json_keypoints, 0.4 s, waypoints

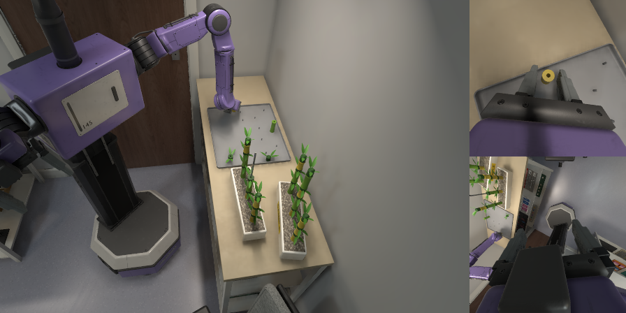R 401 -291 526, 14 26 -96, -17 -94 -28, 94. L 238 610 39, -19 68 -70, 96 27 0, 40. Base. Camera 856 -340 1014, -33 54 -77, 81 59 6
{"right": {"points": [384.5, -322.8, 640.8, 411.0, -237.7, 542.3, 391.6, -345.3, 510.1]}, "left": {"points": [260.9, 527.8, 123.7, 266.6, 618.0, 39.2, 208.9, 601.7, 39.2]}, "base": [0.0, 0.0, 0.000]}

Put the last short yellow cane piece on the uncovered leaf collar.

{"right": {"points": [384.6, -323.3, 640.7, 411.1, -238.2, 542.2, 391.7, -345.8, 509.9]}, "left": {"points": [260.7, 527.9, 123.7, 255.3, 614.8, 39.2, 220.4, 605.0, 39.1]}, "base": [0.2, 0.0, 0.000]}
